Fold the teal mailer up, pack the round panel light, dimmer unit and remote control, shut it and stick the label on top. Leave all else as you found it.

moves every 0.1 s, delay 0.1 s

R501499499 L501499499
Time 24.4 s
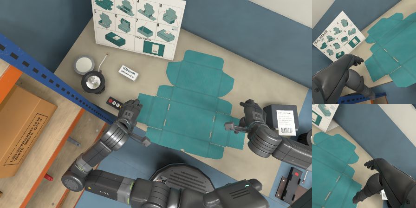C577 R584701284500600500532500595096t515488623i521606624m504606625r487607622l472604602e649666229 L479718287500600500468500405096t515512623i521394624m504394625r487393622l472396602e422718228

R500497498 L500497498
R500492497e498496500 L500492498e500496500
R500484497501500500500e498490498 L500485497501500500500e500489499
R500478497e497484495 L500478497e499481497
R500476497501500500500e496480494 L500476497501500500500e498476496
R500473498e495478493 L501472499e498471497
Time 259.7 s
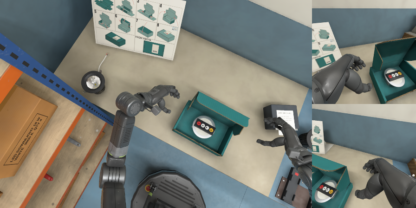C577 R604696270455586522545501589074t515502624i521592625m504591625r487592621l472593608e642676166 L518709300553581474452504412056t515489625i521418625m504417625r487417621l472415610e458710229

R500488494498494495500t500498500i500501500m500501500r500501500l500501500 L487503480503504501500m500499500
R499488495499494495500t500493500i500506500m500507500r500506500l500504498 L487503479503505501500
R499487494499494495500t500499500i500501500m500502500r500501500 L487503479503505501500t500501500i500499500
R499488495498494494500t500493500i500507500m501507500r500507500l500506497 L488504479502505501500
R498488495498494494500t500498500i500502500m501502500r501502500l499505498 L489504479502505501500r500499500l500499500e492506484
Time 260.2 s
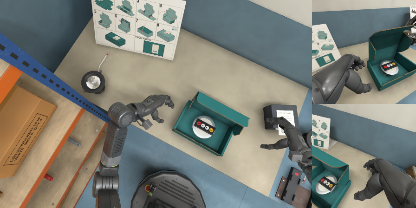C577 R604690268461591515536500593086t515496624i521597625m503597625r487597621l473595607e644671167 L511711290550583475445508417058t515490625i521416625m504416625r487416621l473414610e451713221

R492489498498494494500t501494499i500507499m500507500r501507500l499507497 L490505479503505501500
R485490502497495493500t501498500i500502500m500503500r500503500e495487516 L491506479503504500500
R472492510497497492500t501495499i500505499m500506500r500506500l500505497e487486528 L496507483502503500500
R460495518497500491500 L502509488
R451499524497501491500 L506511492
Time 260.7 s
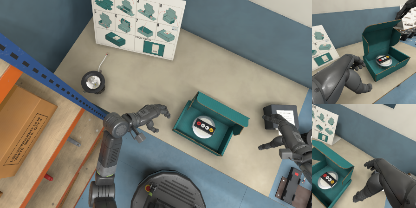C577 R596686269471595508528500596096t515489624i521604625m504605625r487605622l472602604e642665174 L507714280548584475440511421059t515490625i521416625m504416625r487416621l473413610e447716212

R448501527497502490500t500499500 L508511494
R446502528498503490500 L509511494
R446501527498503490500 L510510494
R447503526497502490500e447484540 L511512493
R449505524497502490500e445484535 L511513493
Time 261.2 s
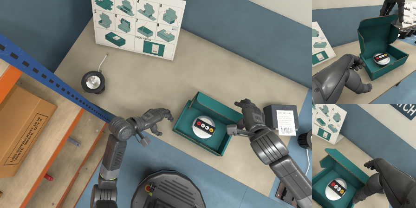C577 R571687283487599503532501595096t515488623i521604625m504606625r488607621l473602603e621660197 L511720278548584475440510421059t515490625i521416625m504416625r487416621l473413610e449718208

R456509519498501491500e450487527 L512516492
R467511513499501493500e462486518 L512515492
R484507506500500496500e480488509 L509510494
R495502501500500498500
hold
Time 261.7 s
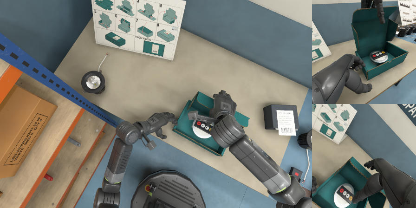C577 R554692291500600500534500594096t515488623i521604625m504606625r488607621l473602603e600653209 L516727275548584475440510421059t515490625i521416625m504416625r487416621l473413610e452721203

hold
hold
hold
R497505492e504497499 L500505499
R493510485499500501500e506496498 L500511499
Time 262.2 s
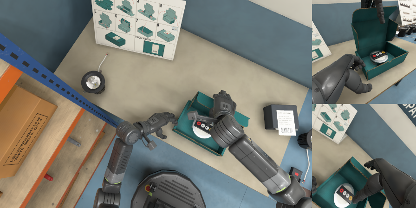C577 R554692291500600500534500594096t515488623i521604625m504606625r488607621l473602603e600653209 L516727275548584475440510421059t515490625i521416625m504416625r487416621l473413610e452721203

R490508479498500501500e506492499 L500510498
R487502476496500502500e503488500
R487502474494500502500i500502499e502493500
R487503475494500502500e501498500
R487506475494500502500e500503500
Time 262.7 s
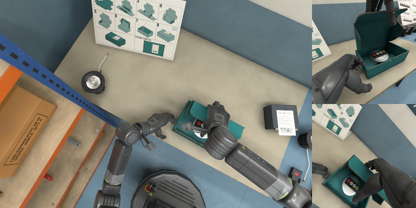C577 R548695280498600494534506594096t515488623i521605624m504606625r488607621l473602603e603649208 L516729275549584476440512421060t515490625i522415625m504416625r487416621l473413610e452721201

R487508476494500502500e499505500 L502504498i498501500
R487512477493500503500e498508500
R487515478493499503500
R489516480494499502500
R491515483495500502500
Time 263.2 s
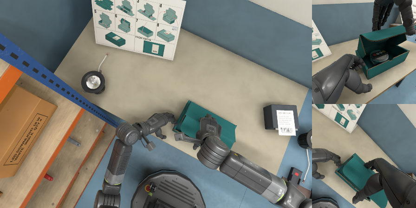C577 R542701268494599484533517593096t516488623i521605624m504606625r488607621l473602603e603652208 L516729275549584476440512421059t515490625i521415625m504416625r487416621l473413610e452721201

R495510489
Li498501501
R501500499499500500500
hold
Li498501500
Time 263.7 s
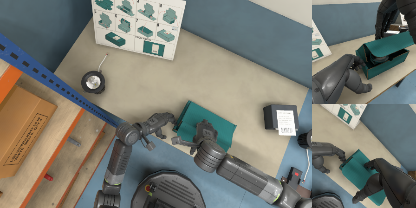C577 R540704265493598480533521592096t515488623i521605624m504607625r488607621l473602603e602655208 L516729275549584476440513421059t515490625i521416626m504416625r487416621l473413610e452721201

R501500500t500504501i500498501m500499500r500497500l499500500
R501500501t500508502i500496501m500498500
R502501502t500517504i500491503m500495501r500495500l499499501 Li498502500
R502501503t500526504i500485504m500492501
R502501503t500529503i500482504m500490501r500495500l500498501
R502501503t501534498i499479503m500490500
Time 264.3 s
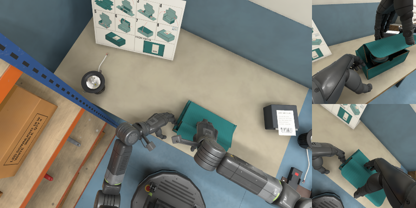C577 R540705266493598480533521592083t515503627i521601626m504602626r488602621l472601604e602655208 L516729275549584476440513421059t515490625i521416626m504416625r487416621l473413610e452721201

R502501503t501520498i500486501m500494500r500496500l500497501
R502501503t502522492i500482498m500487498r500497500l500498501
R501500502t501509495i500489498m500490499r500497500l500498501
R501500502t499490499i500500498m500496499r500497500l501497501
R502501503t498475502i500505498m500498500r500489500l501490503
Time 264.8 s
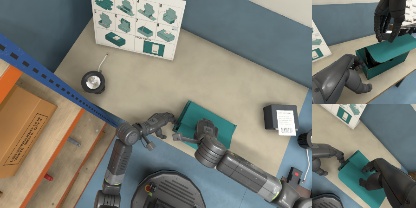C577 R540705267493598480533521592025t517541622i521576627m504585625r488597621l472597606e602655208 L516729275549584476440513421059t515490625i521416626m504416625r487416621l473413610e452721201

R502501503t498466502i501513498m500504500r500493500l500495502
R502501503t499487501i501498499m500492500r500485500l500487502
R502501503501500500500t500491500i501501500m500498500r500495500l500495501
R502502503502500499500t500497500i500499500m499500500r500499500l500499500
R502502502503500499500i500503500m500504500l500503500
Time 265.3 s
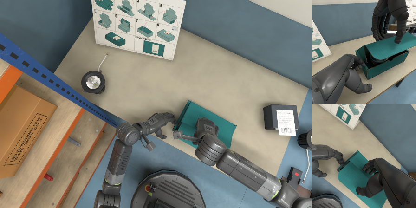C577 R541706269493598480533521592056t515512625i521583625m504583625r488584622l473585609e601655208 L516729275549584476440513421059t515490625i521416626m504416625r487416621l473413610e452721201

R501503501507500498500t500499500i500501500m500501500r500501500 Li499502500
R501505500512500496500
R501506499516500494500t500502500m500499500r500497500l500498500
R501507498518500493500t500508500i500496500m500498500r500494500l500494500
R500507498519500493500
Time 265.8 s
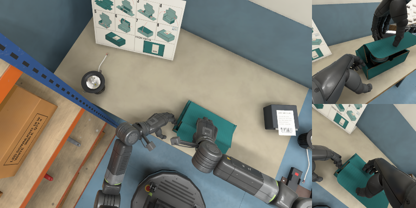C577 R541708270497600493534508594059t515510624i521583625m504584625r488584621l473586609e603657208 L516729275549584476440513421059t515490625i521416625m504416625r487416621l473413610e452721201

R500508498519500494500t500508500i500496500r500495500l500496500e501513497
R501508499520500494500t501507499i500496500m500497500r500496500l500497500e499519497 Li499502500
R501509500519500493500i500496500l500497500e498526495
R502509501519500493500t501506499i500496500m500497500r500497500l500497500e496532493
R502509501520500493500t501506500i500496500m500497500r500497500l500497500e495536490 Li499503500
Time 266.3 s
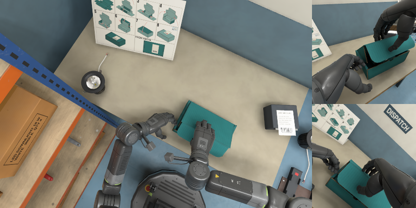C577 R542711270510595529532470590048t515517624i521579625m504580625r488577622l473579609e603664206 L516729275549584476440512421060t515490625i521415625m504416625r487416621l473413610e452721201

R502509501520500493500t501506500i500496500m500497500r500497500l500497500e495538488
R501511501520500493500t501506500m500497500r500497500l500497500e493537487
R501514501518501494500i500497500e492533488
R500518499515501495500e491530488
R499520497507501497500t501502500i500499500e493524489 L501503499i499504500
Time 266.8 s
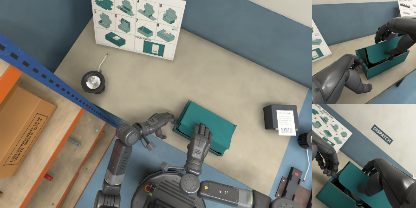C577 R542715271520580557527439575041t514520624i521574625m504576625r488572622l472575609e601681200 L516729275549584476440512421060t515490625i521415625m504416625r487416621l473413610e452721201

R498519496496500501500t501499500i500501500m500501500r500501500l500501500 L500502500
R499514497490500504500 L498499501499501502500
R500509497489500504500t501499500i500501500m500502500r500502500l500502500 L495495503
R500509497491500503500m500501500r500501500l500501500 L491490505499501501500
R499514497493500502500m500501500r500502500l500501500 L486485508i501499500
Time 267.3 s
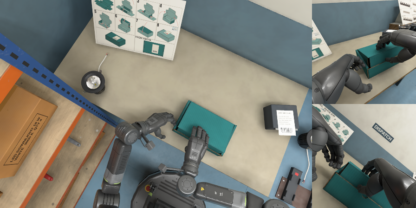C577 R540723269519582554528442577043t514519624i521576625m504577625r488573622l472575609e599688197 L515729276548584475440511421058t515490625i520418625m504416625r487416621l473413610e451721202

R499520497495500502500t500495500i500504500m500505500r500505500l500505500 L484484509i501497500
R500524498496500501500i500505500m500504500e495516490 L485485509
R500520498i500505500e495517489 L490488506
R501511499i500503500
Ri500501500m500499500 L499498500
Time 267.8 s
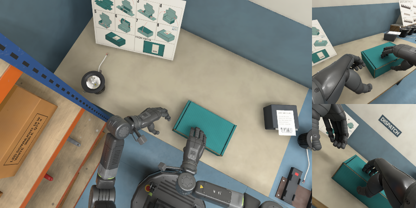C577 R540732268517587547529450582053t514514624i521581625m504582625r488578622l472580610e597693194 L507722280547584474439510421059t515490625i521416625m504416625r487416621l473413610e447718208

Ri500499500
Rm500498500
hold
Rm500497500
Ri500499500
L502500500
hold
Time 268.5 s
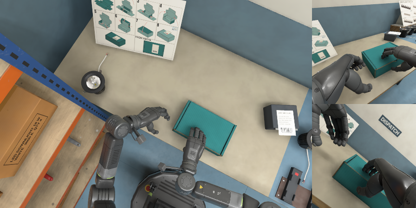C577 R539733268517586547529449581054t514513624i521581625m504583625r488579622l472581609e597694193 L507722280547584474439510421059t515490625i521416625m504416625r487416621l473413610e447717208

Ri500499500m500496501
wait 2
R505490496501498500500t501500500r500502500l500502500
R511479492503496500500t501502500i500498500m500496500r499500500l500500499 L501499500i500501500r501502500l500501500
R520470488506495499500t501504500m500499499 L502496503502503500500t500495500i500503500m500501500l500502500
R525470486506496499500t501510499i500495500m500499499r500497500l500497500e534486494 L503492507503505500500t500498500m500502500l500500499
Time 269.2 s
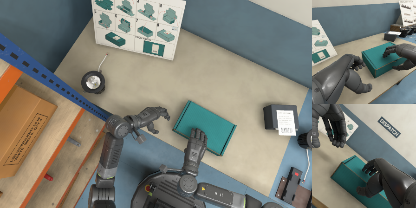C577 R541729266516585550526448581051t515514624i521580625m504579626r488580622l472582609e601693193 L507722280547584474439510421059t515490625i521416625m504416625r487416621l473413610e447718208

R528475486505497499500t500501500i500499500m500499500 L503490510504508500500t500495500i500503500r500503500l500504499
R528481489503499499500t500507499i500496499m500496499r500497500l500497500 L503490512505509500500t501485498i500509500m500505500r500505500l500506500
R527486489502500499500t500499500i500498500m500498500r500498500 L504489513506509499500t500496500i500504500l500504500
R527486489502500499500t500503500r500497500l500497500e525491488 L504489513505509499500t500496500i500505500m500505500r500505500l500506500
R528486488503500499500t501511499i500494500m500498500e525489487 L504488512505509500500m500505500r500504500l500504500
